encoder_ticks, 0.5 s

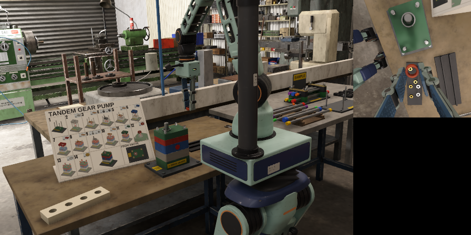R joints -33 11 -40 120 8 52 79, 413 -31 260, 0 -1 -100, 100 -2 0, 27. Torso joints 425. Base. Camera -723 800 608, 80 -54 -27, -57 -82 -5
1674,2174,1587,3411,2142,2637,2947,27,425,0,0,2048

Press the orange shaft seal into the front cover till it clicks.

1622,2195,1626,3378,2156,2650,3035,24,425,0,0,2048
